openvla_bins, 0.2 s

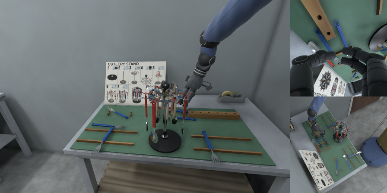R 217 43 825, -29 85 43, -57 21 -80, 14, tips 0 -19 159, 15 17 160, -15 17 161. Base. Camera 504, -5 -89 -44

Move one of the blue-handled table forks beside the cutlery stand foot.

128 130 146 140 94 86 23 128 128 128 128 128 128 128 128 128 128 128 128
